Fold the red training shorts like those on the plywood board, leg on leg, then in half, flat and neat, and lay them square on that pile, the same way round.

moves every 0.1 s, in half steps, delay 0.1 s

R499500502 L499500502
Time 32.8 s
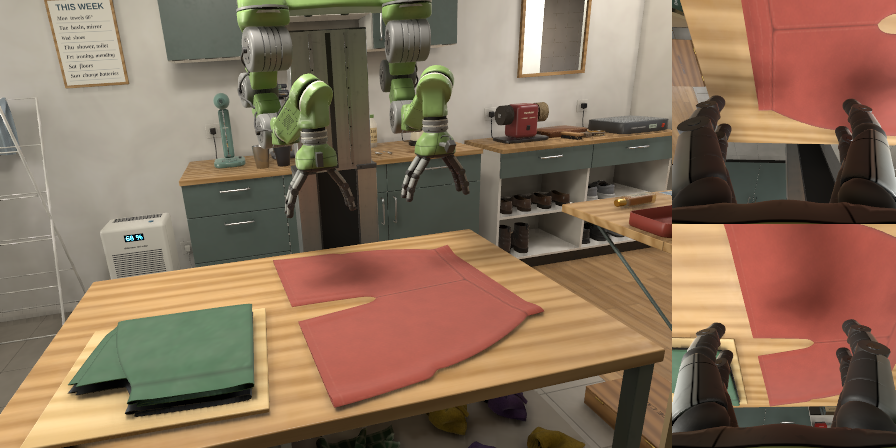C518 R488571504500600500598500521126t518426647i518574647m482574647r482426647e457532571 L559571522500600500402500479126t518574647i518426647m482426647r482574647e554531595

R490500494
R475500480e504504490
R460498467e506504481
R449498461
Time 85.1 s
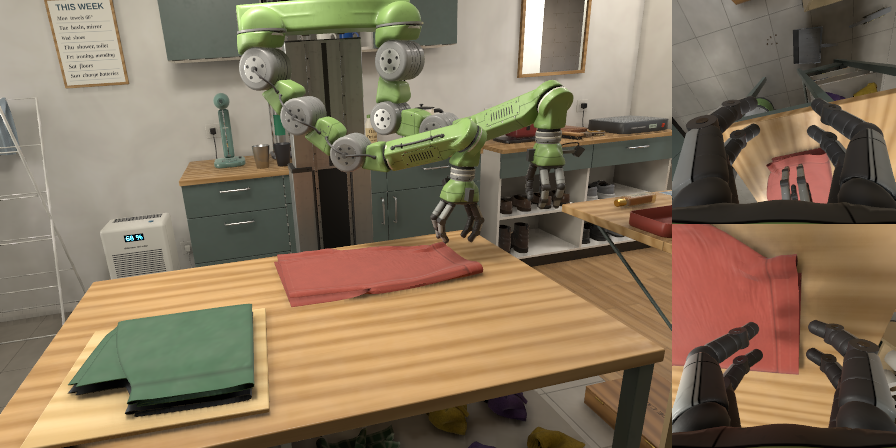C518 R573603526490599498596510525055t518465646i518535647m482535646r482465647e509549558 L633584533500600500495500400060t518538647i518462647m482462647r482538647e575541582

R496508502
R497520500
R496528499
R494532500500498500500
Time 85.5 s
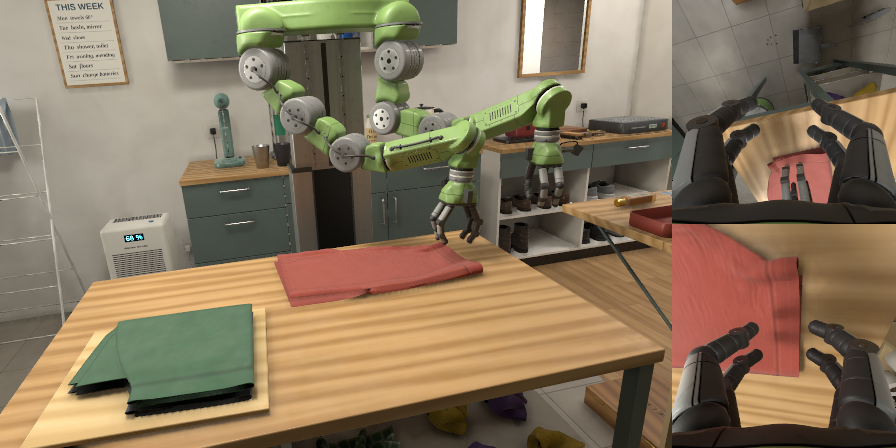C518 R573605526490599498596511525055t518465646i518535647m482535646r482465647e509549558 L632584534500600500495500400060t518538647i518462647m482462647r482538647e575541582

R494534500
R495534503
R496528502
R496522502
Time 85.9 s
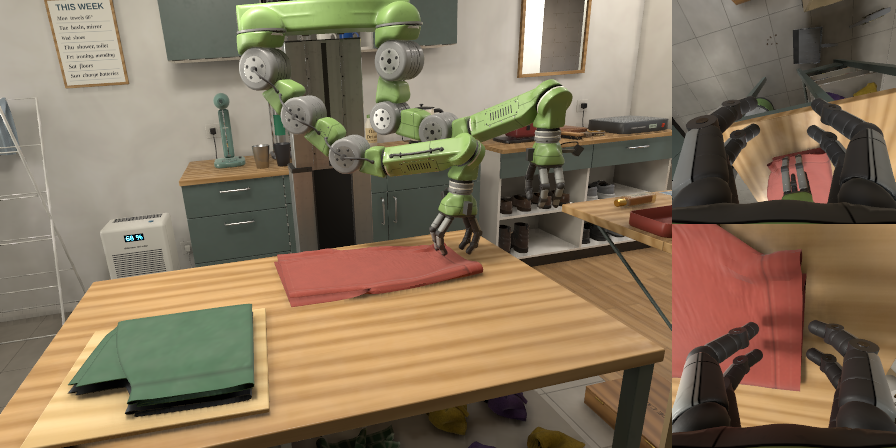C518 R572612526489599498596511525055t518465646i518535647m482535646r482465647e508550559 L632584534500600500495500400060t518538647i518462647m482462647r482538647e575541582

R497516500
R497508500498498499500
R497504500
R496504502
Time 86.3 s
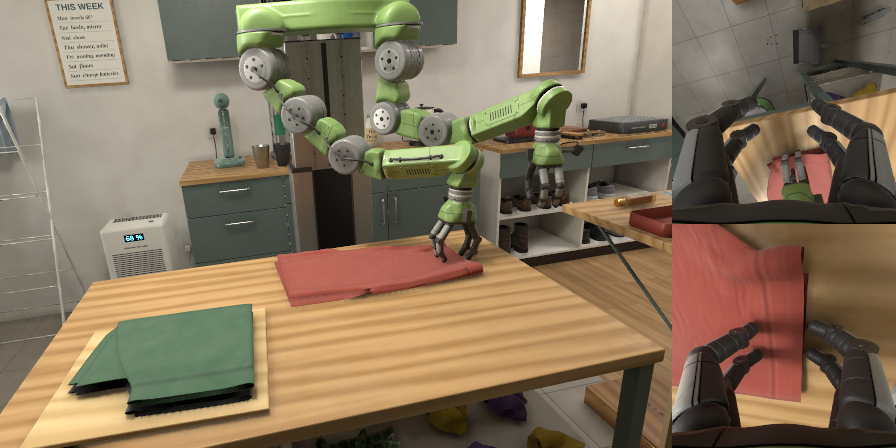C518 R572616526490599497596511526055t518465646i518535647m482535646r482465647e508551559 L632584534500600500495500400060t518538647i518462647m482462647r482538647e575541582

hold
hold
R496502502t500505500i500495500m500495500r500505500
R494502500
R490502499t500505500m500495500r500505500
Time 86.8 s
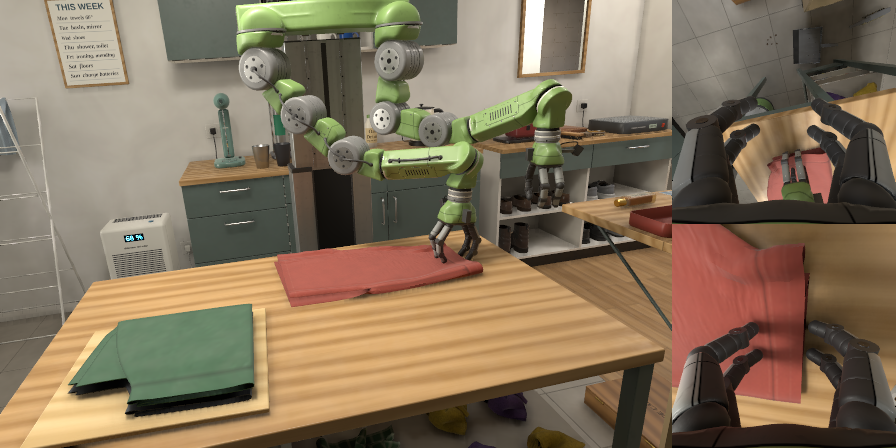C518 R572617526490599497596510526054t518465647i518535647m482535646r482465647e507551559 L632584534500600500495500400060t518538647i518462647m482462647r482538647e575541582

R490500499500500503500t500505500i500495500m500495500r500505500
R490500499t500505500i500495500m500495500r500505500
R492500501t500505500i500495500m500495500r500505500
R490500502t500505500i500495500m500495500r500505500
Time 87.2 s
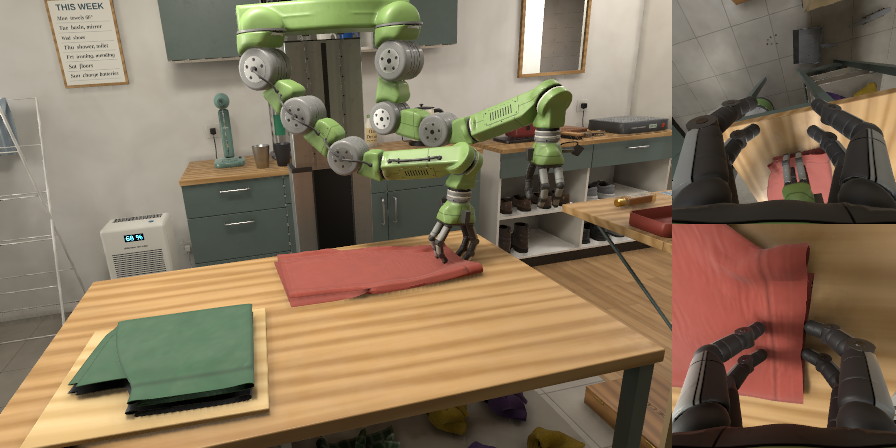C518 R571617526489599498596511526042t518472647i518530647m482529647r482472647e507551558 L632584534500600500495500400060t518538647i518462647m482462647r482538647e575541582

R490500502499500502500t500505500i500495500m500495500r500505500
R492500501t500505500i500495500m500495500r500505500
R493500499t500505500i500495500m500495500r500505500
R490500499t500505500i500495500m500495500r500506500
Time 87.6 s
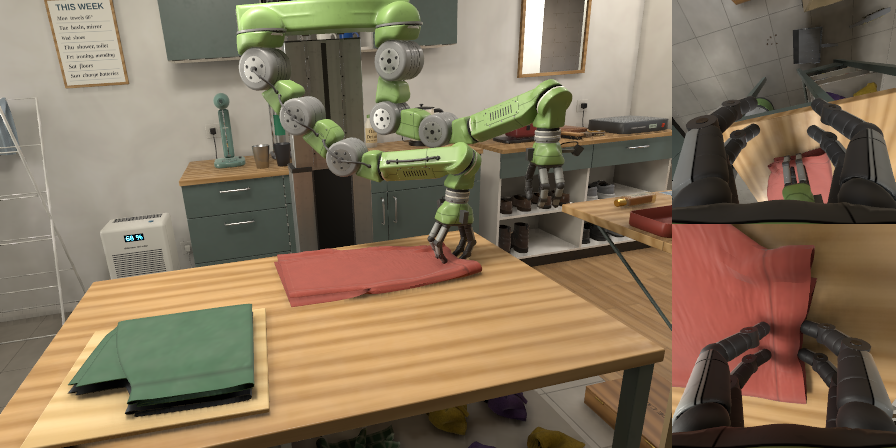C518 R570617525489599497596512526031t518479647i518525647m482524647r482477647e506552559 L632584534500600500495500400060t518538647i518462647m482462647r482538647e575541582

R490500499499500502500t500505500i500494500m500494500r500506500
R492500501t500505500i500494500m500494500r500506500
R493500502t500505500i500494500m500494500r500506500
R492500501502500501500t500505500i500493500m500494500r500506500
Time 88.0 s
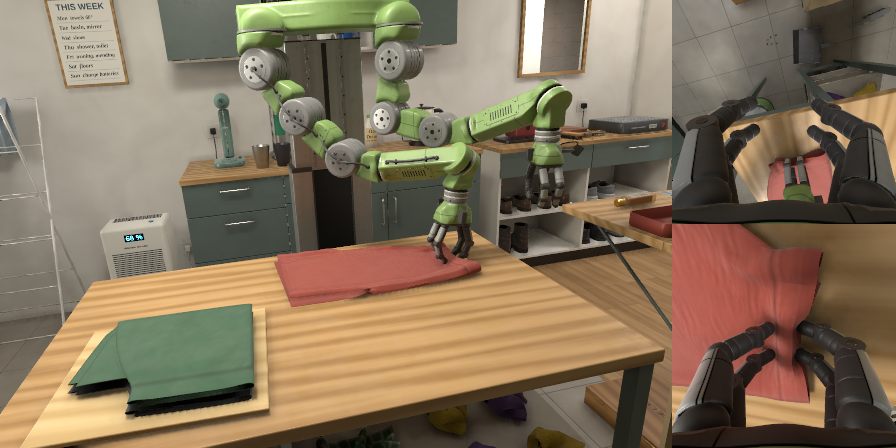C518 R568617525488599497596512526022t518483647i518522647m482520647r482482647e505553559 L632584534500600500495500400060t518538647i518462647m482462647r482538647e575541582

R490502499t500506499i500493499m500493499r500507499
R492502501t500506499i500492499m500493499r500507499
R492502501499500502500t500506499i500492498m500493499r500507499
R492502501t500506500i500492499
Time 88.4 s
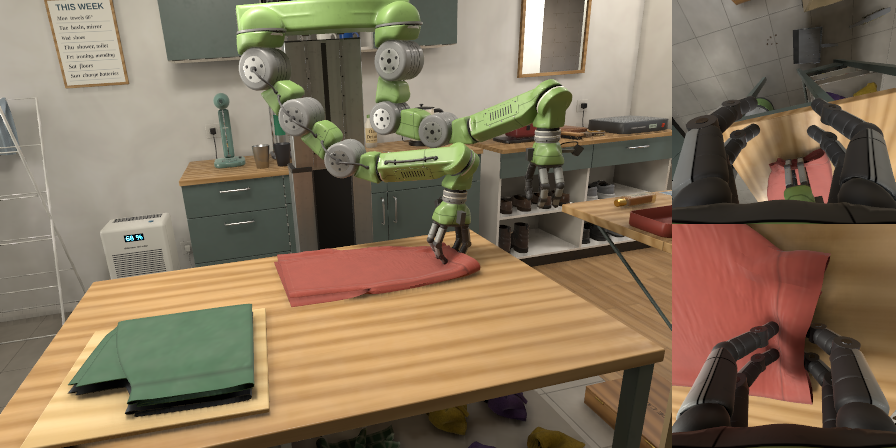C518 R567617525488599497596513526014t518488647i518518648m482515647r482487647e505553559 L632584534500600500495500400060t518538647i518462647m482462647r482538647e575541582

R492502501i500493499m500494499r500507499
Rt500506499i500493499m500498499r500507499
R493502502t500501499i500497499r500508499
Rt500507497i500490496m500490496r500509496
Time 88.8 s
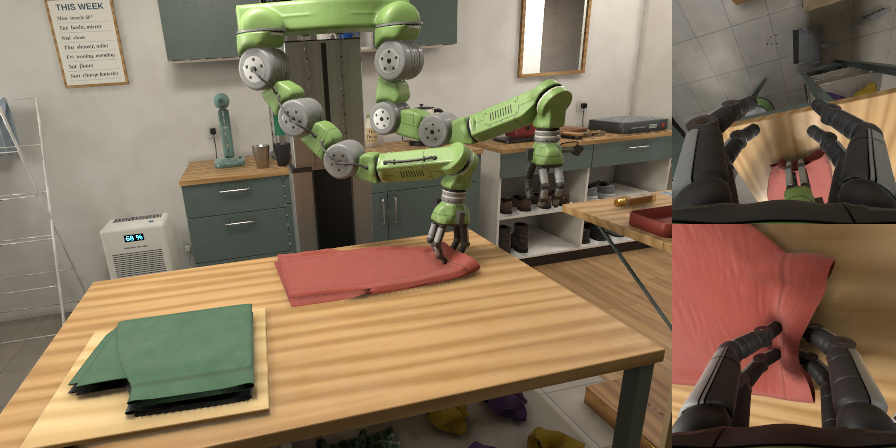C518 R567617525487599497596513526007t518491648i518515648m482514648r482489648e504554559 L632584534500600500495500400060t518538647i518462647m482462647r482538647e575541582

Rt500515493i500477489m500477490r500521489
Rt500523487i500466481m500466481r500532480
Rt500524486i500464479m500464480r500534478
Rm500465480
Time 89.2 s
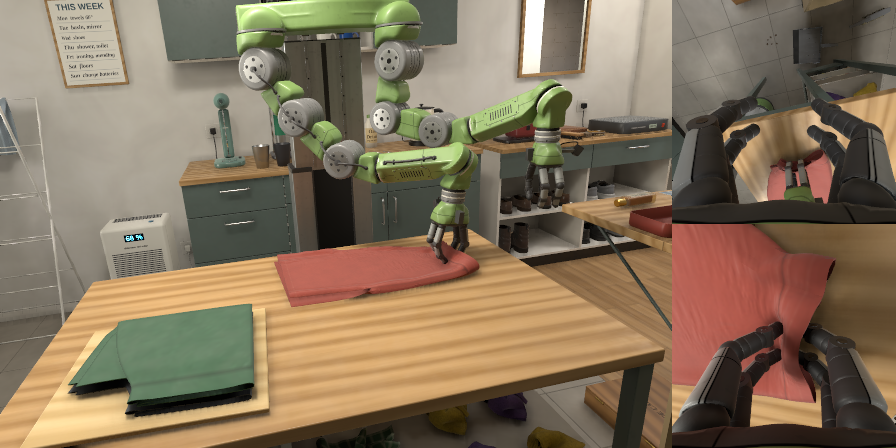C518 R566617525487599497596513526003t518494646i518513647m482513646r482492647e504554559 L632584534500600500495500400060t518538647i518462647m482462647r482538647e575541582

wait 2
R496494502500500503500
R494484500
R493476502500500503500
R493472502500500503500
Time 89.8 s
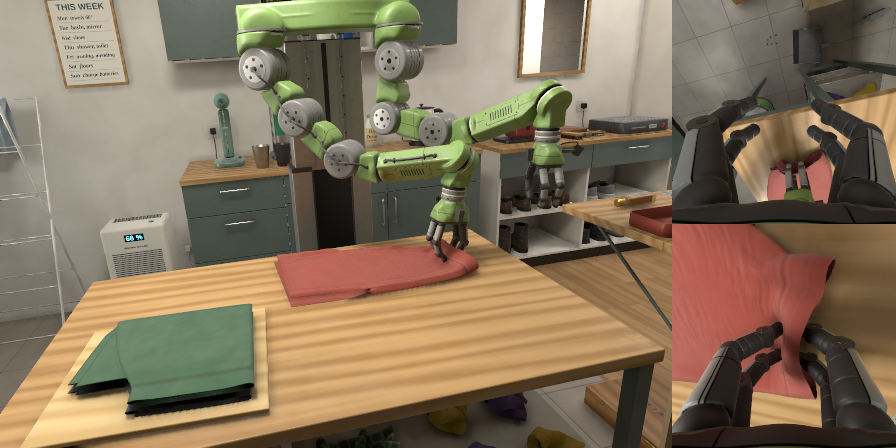C518 R566615524486599497595515526003t518494646i518513647m482512646r482492647e504553559 L632584534500600500495500400060t518538647i518462647m482462647r482538647e575541582

R492470501499500504500
R487468499
R484464500
R483460498
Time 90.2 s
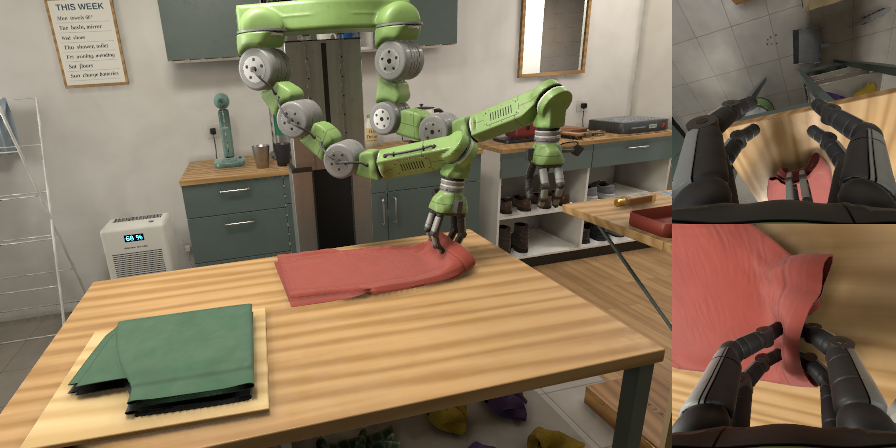C518 R564608524484599496595517526003t518494646i518513647m482512646r482492647e504553559 L632584534500600500495500400060t518538647i518462647m482462647r482538647e575541582

R477456496501500498500
R474454493
R471452493500500497500
R468452494
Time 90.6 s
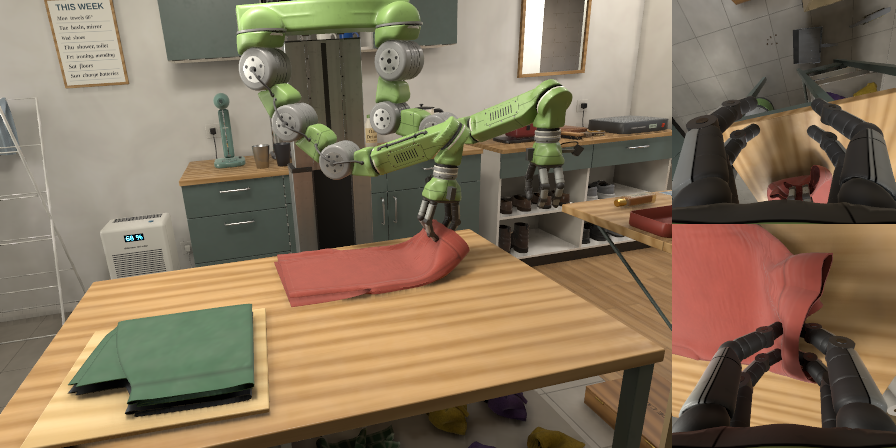C518 R559599523485599497595515526003t518494646i518513647m482512646r482492647e501554559 L632584534500600500495500400060t518538647i518462647m482462647r482538647e575541582

R467452492
R464456492501500498500
R461458493501500496500
R463460491501500493500
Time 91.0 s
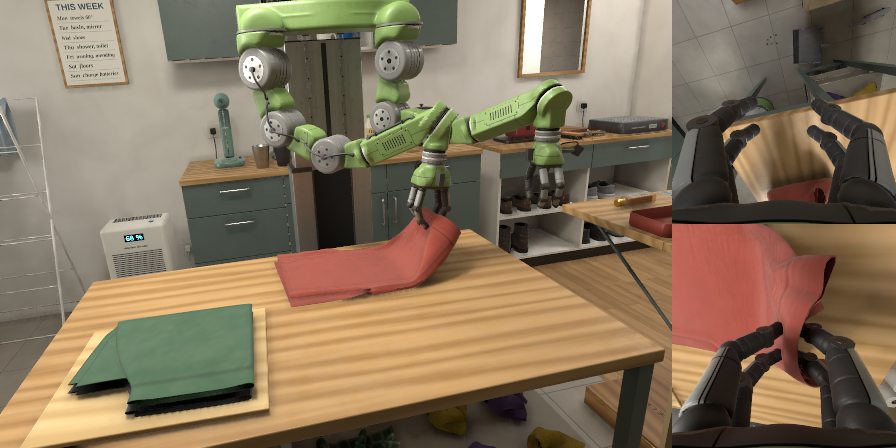C518 R552590521487599497596513526003t518494646i518513647m482512646r482492647e496550559 L632584534500600500495500400060t518538647i518462647m482462647r482538647e575541582

R463462491502500491500
R460464491502500491500
R455466490502500491500
R454468489502502491500
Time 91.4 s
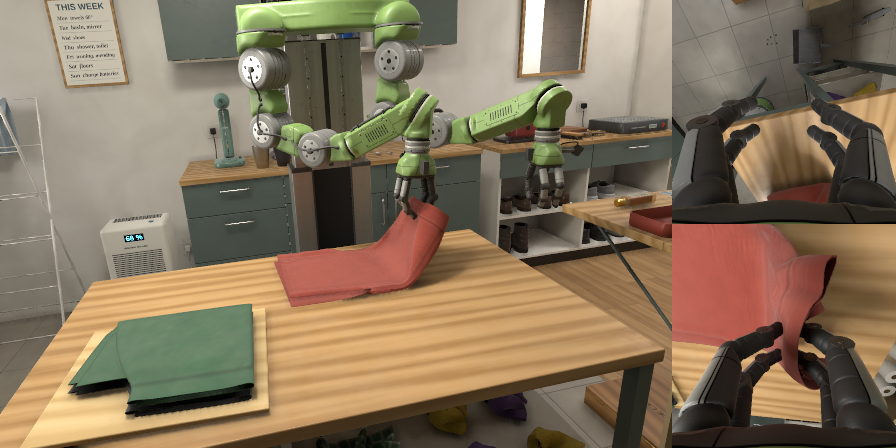C518 R544582519494600498596506527003t518494646i518513647m482512646r482492647e488545560 L632584534500600500495500400060t518538647i518462647m482462647r482538647e575541582

R451470489501500493500
R453472490501500493500
R468482494e478480504 Le501502498
hold
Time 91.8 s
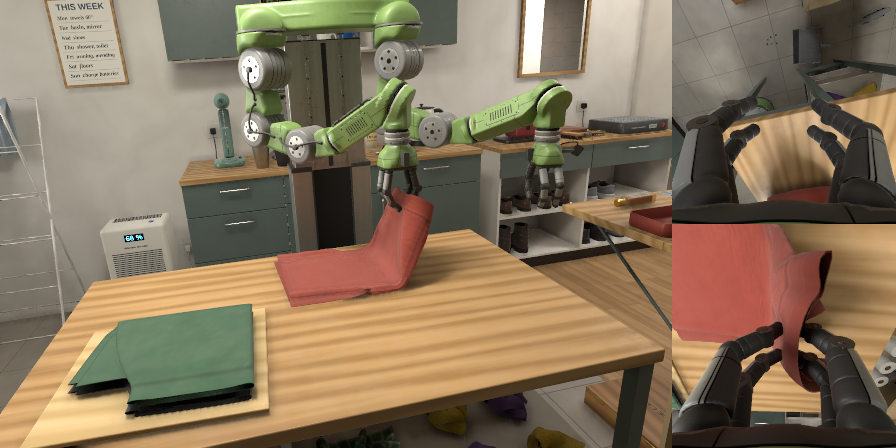C518 R535576516500600499597500526003t518494646i518513647m482512646r482492646e479542562 L632584534500600500495500400060t518538647i518462647m482462647r482538647e575541582

hold
hold
hold
hold
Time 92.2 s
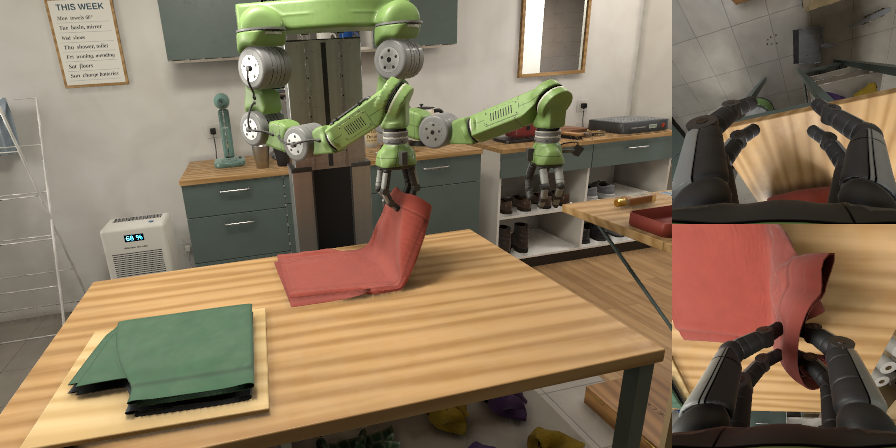C518 R535576516500600499597500526003t518494646i518513647m482513646r482492646e478541562 L632584534500600500495500400060t518538647i518462647m482462647r482538647e575541582

hold
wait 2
R499498502
hold
hold
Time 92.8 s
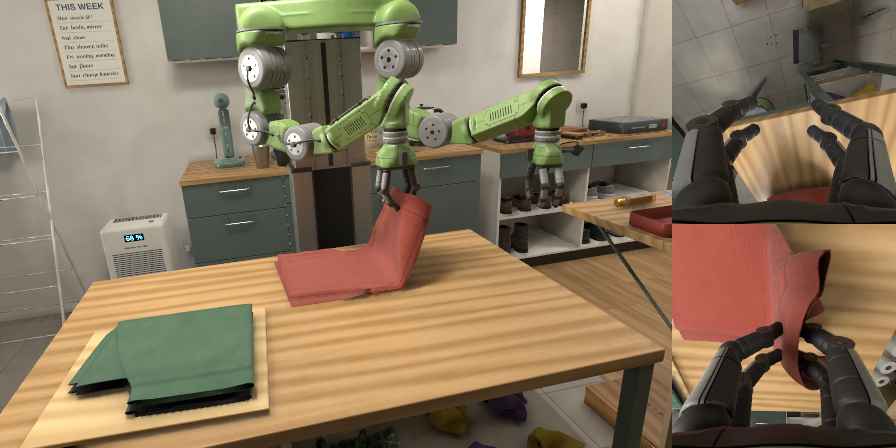C518 R535576516500600499597500526003t518494646i518513647m482513646r482492646e478540562 L632584534500600500495500400060t518538647i518462647m482462647r482538647e575541582

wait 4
R476494494501500493500
R451488489503500487500
R441486488505500483500
R444490488503500484500
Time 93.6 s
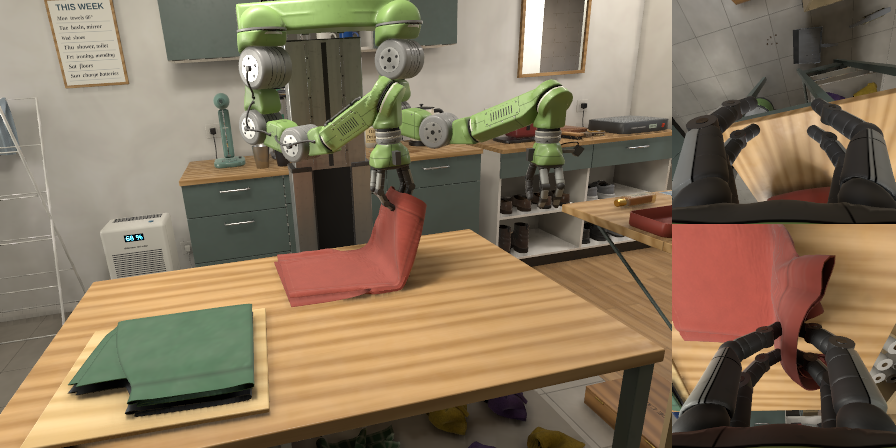C518 R530575515505600500596495526003t518494646i518513647m482513646r482492646e474542563 L633584534500600500495500400060t518538647i518462647m482462647r482538647e575541582

R445494486503500484500
R447496488503500484500
R448498489503500484500
R450500488503500484500
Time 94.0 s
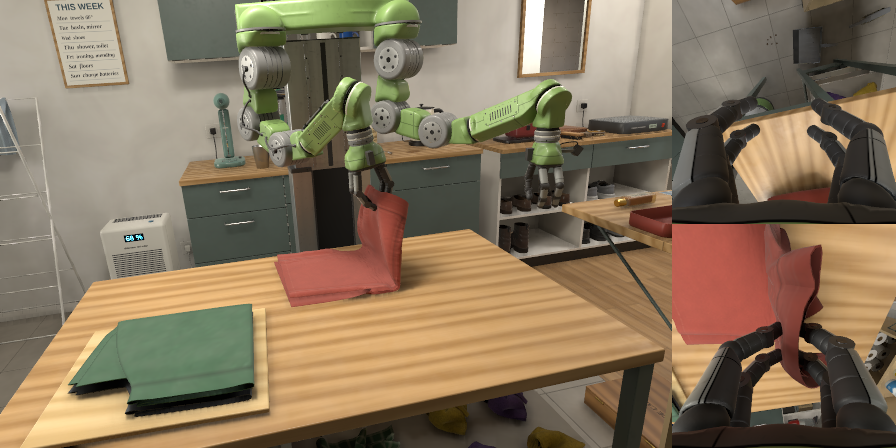C518 R518573512519598503595481526003t518494646i518513647m482513647r482493646e464546566 L632584534500600500495500400060t518538647i518462647m482462647r482538647e575541582

R450502488503500484500
R448506489503500484500
R451510489503500484500
R451516489503500484500
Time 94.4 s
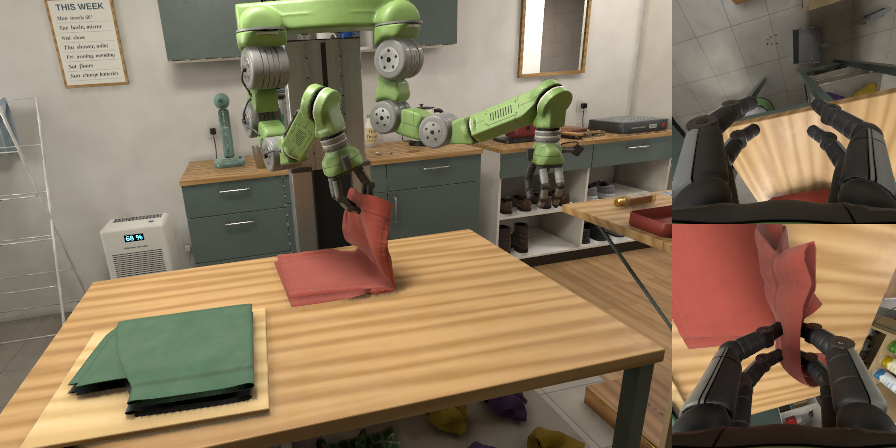C518 R509574509529595506592470525003t518494646i518513647m482513647r482493646e460548568 L632584534500600500495500400060t518538647i518462647m482462647r482538647e575541582

R451520489503500484500
R454522489505500483500
R455524490505500483500
R455528490503500484500
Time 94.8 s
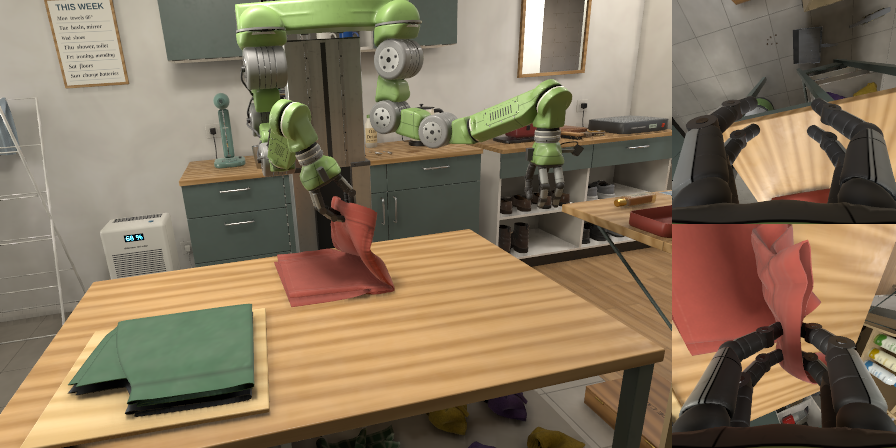C518 R498579506543590509587456524002t518494646i518513647m482513647r482493645e455553570 L632584534500600500495500400060t518538647i518462647m482462647r482538647e575541582

R457528491503500484500r500531481
R460528491503500484500m500464479
R461530493503500484500
R460532491503502484500
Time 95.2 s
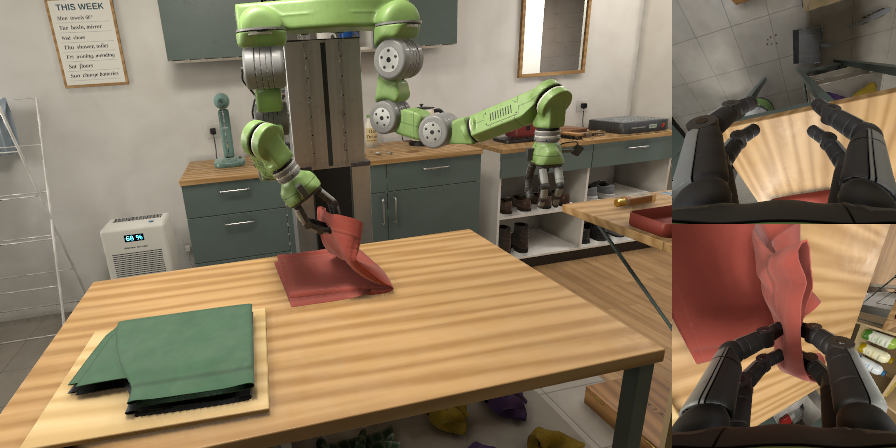C518 R491584504552585511581447523002t518495646i518513647m482514647r482494645e453556570 L632584534500600500495500400060t518538647i518462647m482462647r482538647e575541582

R463534491502502486500
R464536492502500486500
R466538494503500487500
R466538494503500487500
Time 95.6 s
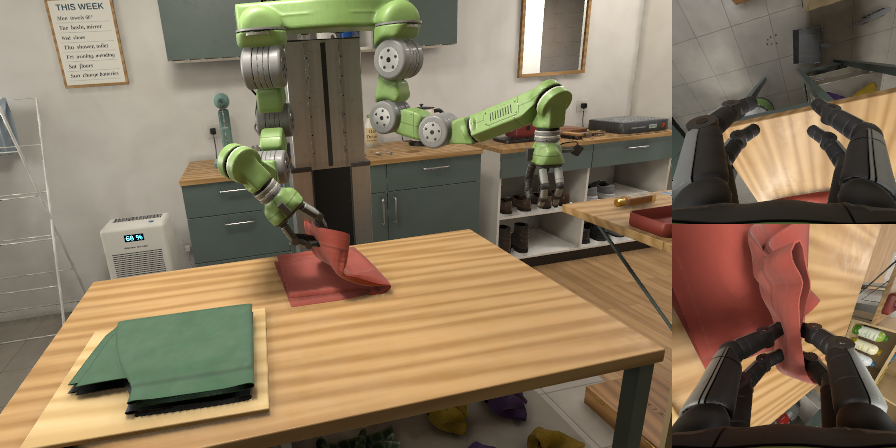C518 R482593502563577513574436521002t518495646i518513647m482514647r482494645e451559569 L632584534500600500495500400060t518538647i518462647m482462647r482538647e575541582

R470538495502500486500
R473536495502500486500
R476534494502500489500
R480532496502500491500
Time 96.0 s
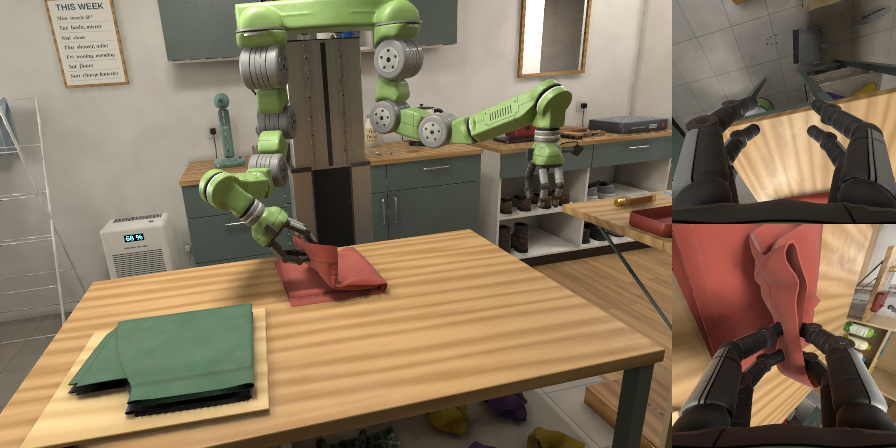C518 R477600500570570515567429520002t518495646i518513647m482514648r482494645e449560567 L632584534500600500495500400060t518538647i518462647m482462647r482538647e575541582

R481530497502500491500e491522486 Le501498498
R483528498502500491500
R484528500502502491500
R487524499501502493500
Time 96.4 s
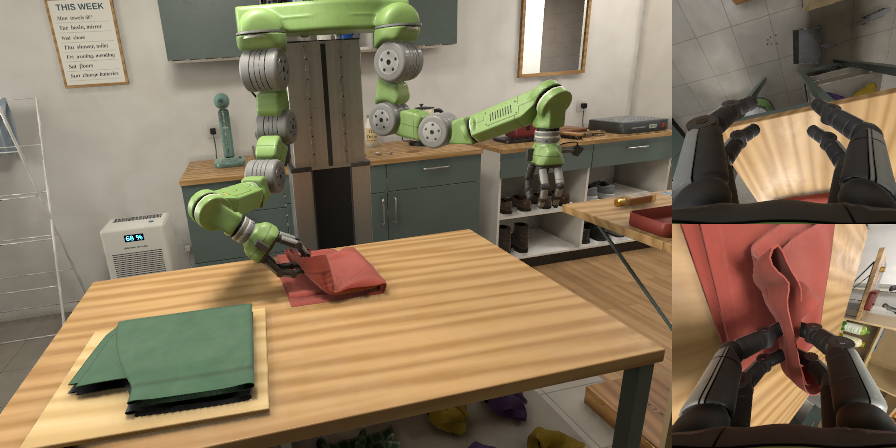C518 R473607499574565516562424519002t518495646i518513647m482514648r482495645e447564563 L632584534500600500495500400060t518538647i518462647m482462647r482538647e575541582

R492516501500500494500
hold
hold
hold
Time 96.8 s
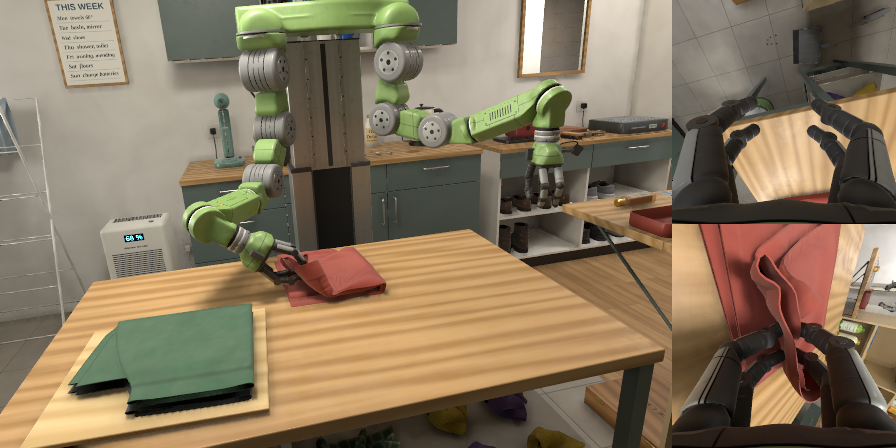C518 R472610499577561516559421518002t518495645i518513647m482514648r482495645e446566562 L632584534500600500495500400060t518538647i518462647m482462647r482538647e575541582

R499498502
R497498500
R493500499500500497500e497508495 Le501498498
R489502498502500494500
R486500498501500493500
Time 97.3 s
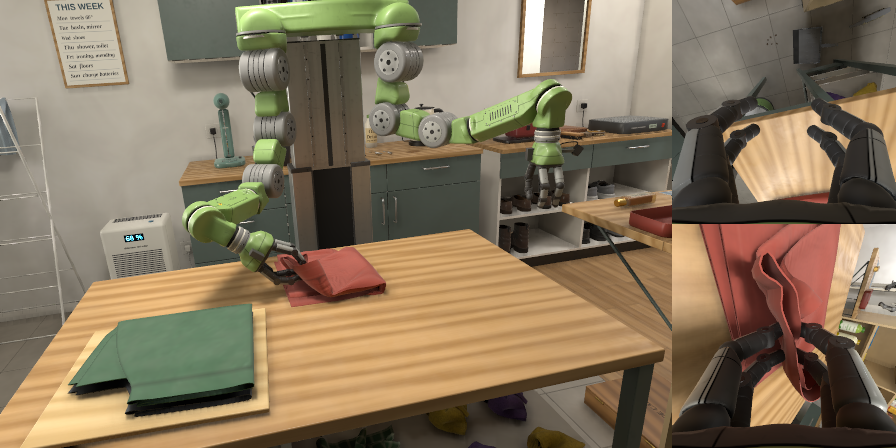C518 R471611499578561516558421518002t518495645i518513647m482514648r482495645e446567561 L632584534500600500495500400060t518538647i518462647m482462647r482538647e575541582

R486498498501500493500
R487500499501500493500
R490500499501500496500
R494500500
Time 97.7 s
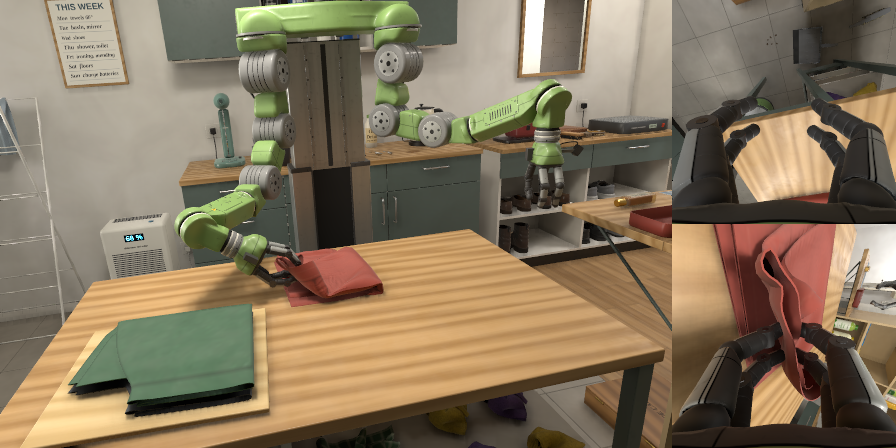C518 R469610498581557517554418517002t518495645i518513647m482515648r482495645e444566560 L632584534500600500495500400060t518538647i518462647m482462647r482538647e575541582

hold
hold
R497496500498500506500t501519489i500466481m500465480r500527484
R494494500498500511500t501506495i500481490m500480489r500512493
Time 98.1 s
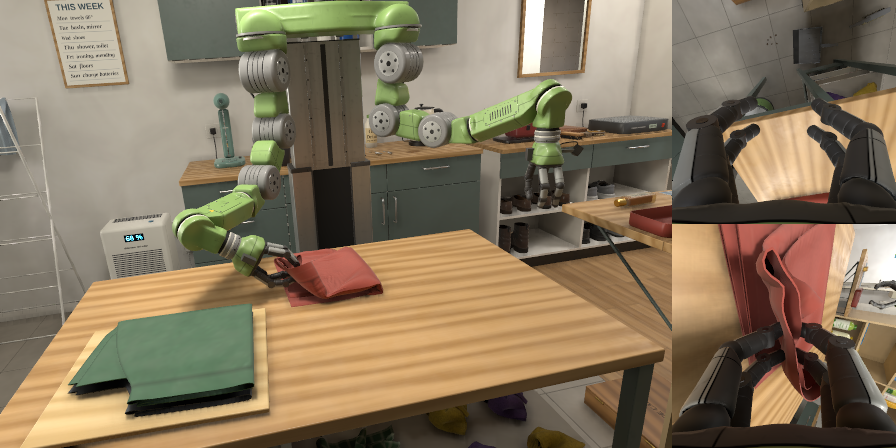C518 R468610498580558517555418517002t518495645i518513647m482515648r482495645e444566559 L632584534500600500495500400060t518538647i518462647m482462647r482538647e575541582

R494492500498500514500t500487500i500503497m500502497r500489500
R493492499497500516500t500478501i500514499m500513499r500478502
R493494499495500514500t500478501i500518500m500516500r500477502
R493496499495500514500t500484501r500482501
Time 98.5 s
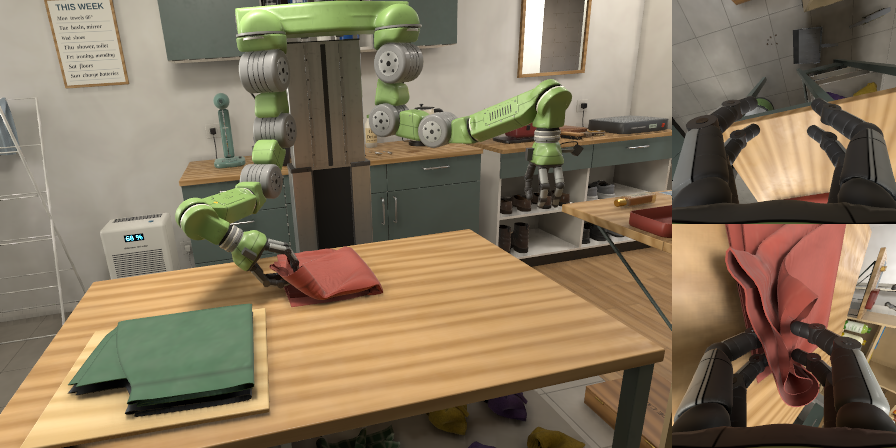C518 R466609497573567515564425519031t518475646i518523646m482523646r482477646e445566561 L632584534500600500495500400060t518538647i518462647m482462647r482538647e575541582

R493498499497500516500t500496500i500506500m500506500r500493500
R493496499498500514500i500501500m500501500r500499500
R493496499498500514500t500503499i500495499m500495499r500506499
R492498501497500516500t500507499i500489498m500488498r500512498
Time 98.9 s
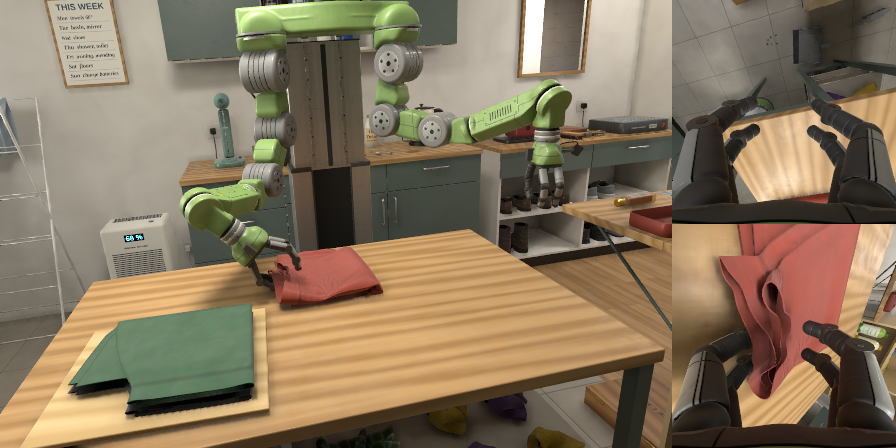C518 R465609497566574514571432521042t518471646i518529646m482529646r482470646e446565562 L632584534500600500495500400060t518538647i518462647m482462647r482538647e575541582

R490498499497500516500t500511497i500483495m500482495r500518495
R490496499497500516500t500509498i500487497m500487497r500513497
R491498498495500517500t500505499i500494499m500494499r500506499
R491502498496500520500t500501501i500500502m500500501r500500501
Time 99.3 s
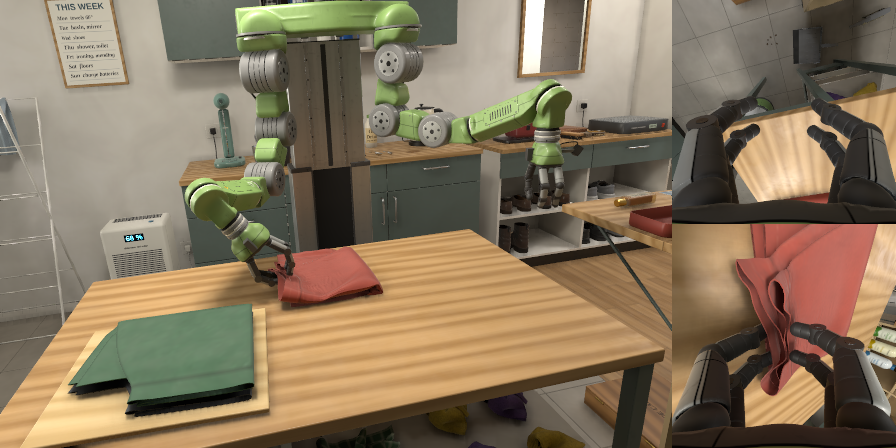C518 R463609496557581512578442522017t518481644i518513642m482513643r482486643e447565563 L632584534500600500495500400060t518538647i518462647m482462647r482538647e575541582

R492504501496500520500i500503503m500503502r500498502
R490504499494500522500t500499501i500503502m500503502r500498502
R491504498494500522500t500499501r500498501
R489506498496500523500i500502501m500502501r500498501
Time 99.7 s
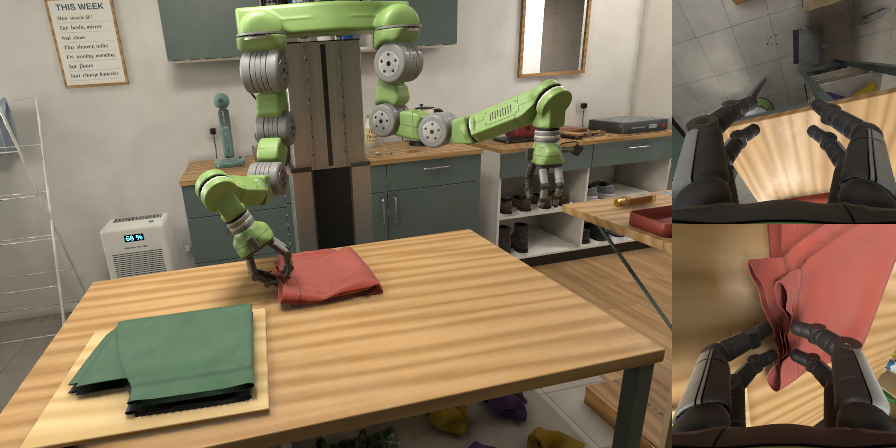C518 R460611495541591508587458524020t518480645i518516645m482516645r482483645e449565565 L632584534500600500495500400060t518538647i518462647m482462647r482538647e575541582

R487504499497500521500
R486502498496500520500
R483502495495500514500m500501501
R477502496498500509500t500497501i500505501m500506501r500495501
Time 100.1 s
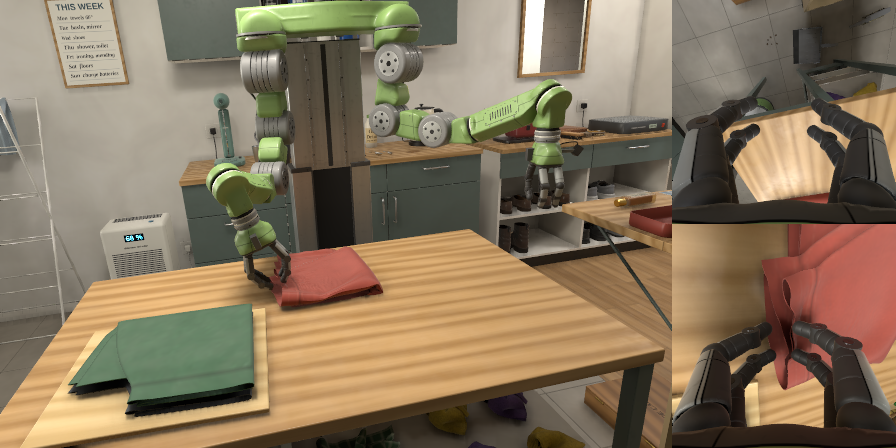C518 R457612495529596506592471525021t518480646i518517646m482517646r482482646e450566566 L632584534500600500495500400060t518538647i518462647m482462647r482538647e575541582

R471502496499500507500t500492501i500511501m500511501r500490501
R468502494499500507500
R467502492498500506500
R466500494498500506500
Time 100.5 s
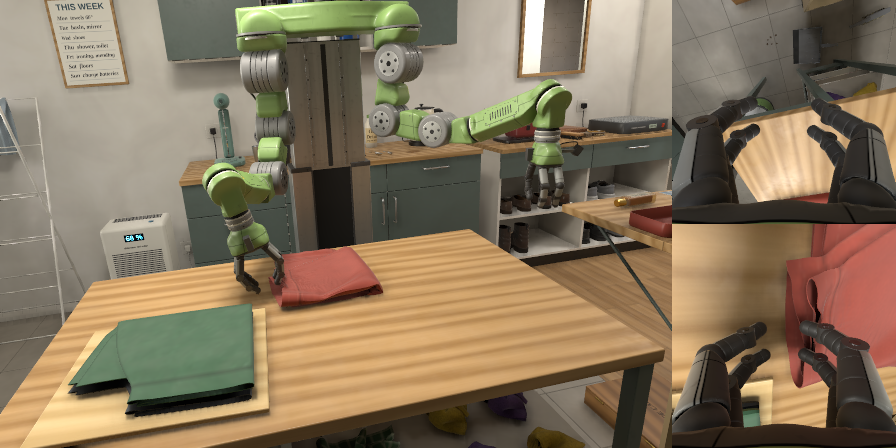C518 R451612493524597505594476525038t518473647i518527647m482526647r482474647e450565565 L632584534500600500495500400060t518538647i518462647m482462647r482538647e575541582

R469500496499500507500
R474500496499500507500
R481500497499500507500
R486498498499500507500
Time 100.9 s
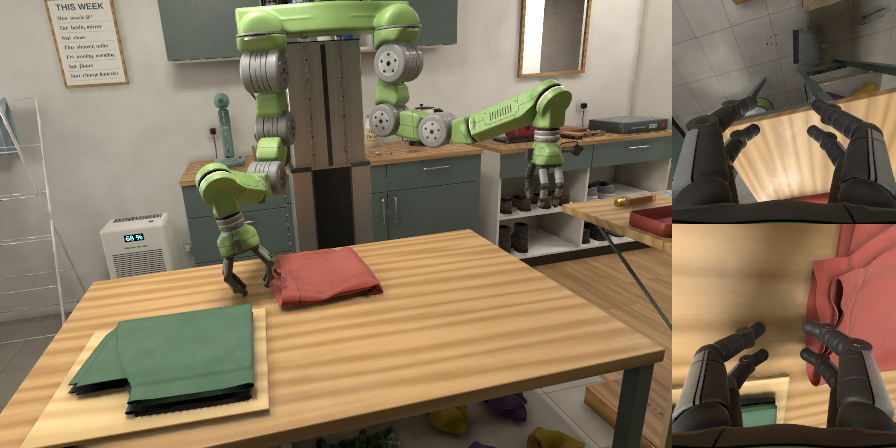C518 R445613492519598504595480525040t518472647i518528647m482528647r482472647e449565564 L632584534500600500495500400060t518538647i518462647m482462647r482538647e575541582

R493490499498500506500
R499482502499500504500
R500470506499500504500
R502458507499500504500
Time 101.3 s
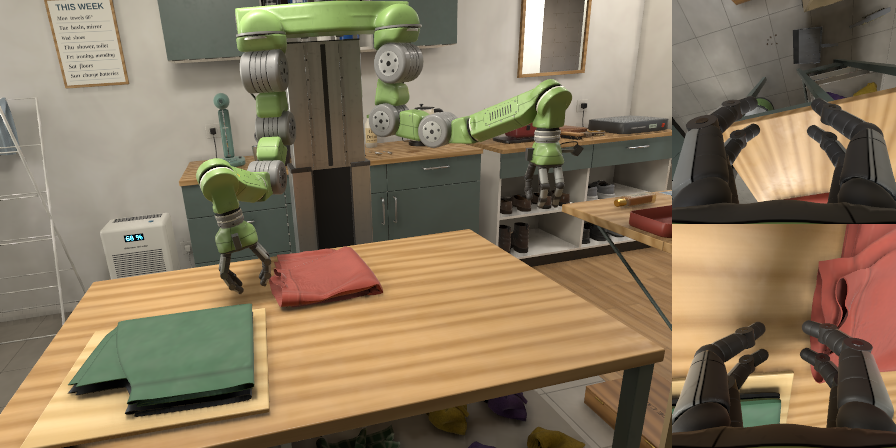C518 R444610491515599503595484526040t518472647i518528647m482528647r482472647e449564563 L632584534500600500495500400060t518538647i518462647m482462647r482538647e575541582

R502446507499498504500
R502440510499500504500e502462501 Le501502498
R502434510499500504500
R503434508500500503500
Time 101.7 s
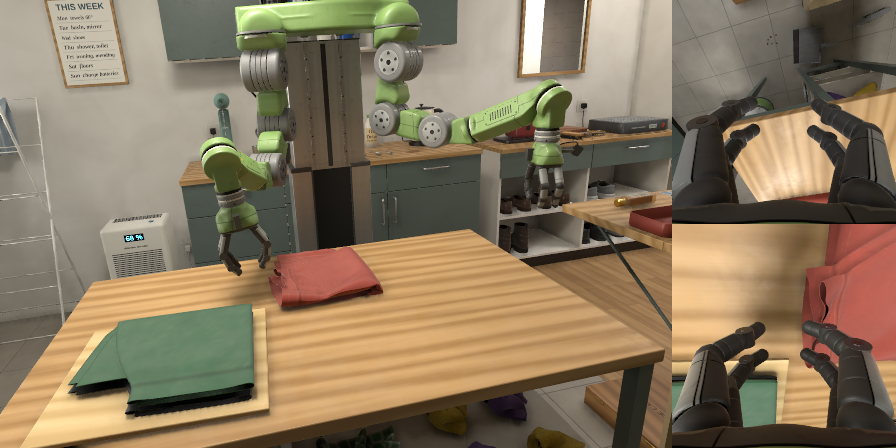C518 R444598493512599502596488526040t518472647i518528647m482528647r482472647e449559564 L632584534500600500495500400060t518538647i518462647m482462647r482538647e575541582

R502460507
R500484503502500501500
hold
R499500502
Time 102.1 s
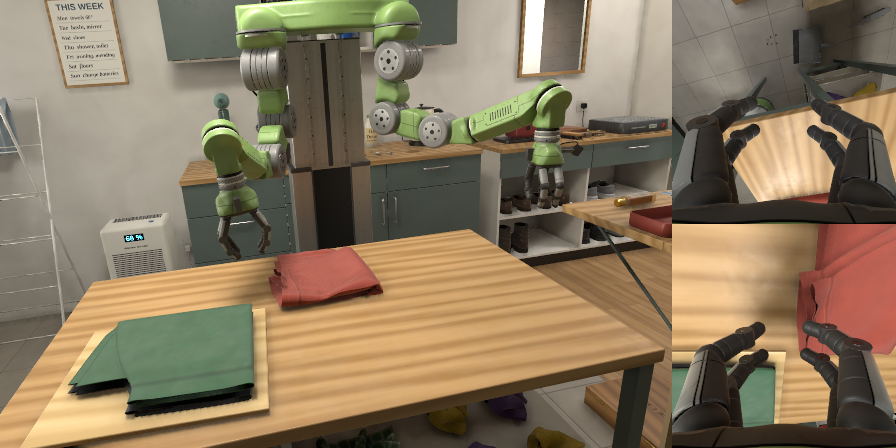C518 R445591494510599502596490526040t518472647i518528647m482528647r482472647e450553565 L632584534500600500495500400060t518538647i518462647m482462647r482538647e575541582

R502500504t500498500i500502500m500503500r500497500 L493498499500502500500t500497500i500503500m500503500r500497500
R519500512497500503500t500495500i500505500m500505500r500495500 L467500487499510502500i500504500m500504500r500496500
R538502517498500506500m500505500 L439502473497516503500t500489498i500516497m500516497r500485497
R545502521499500507500 L427502468497520503500t500497500i500503500m500503500r500497500
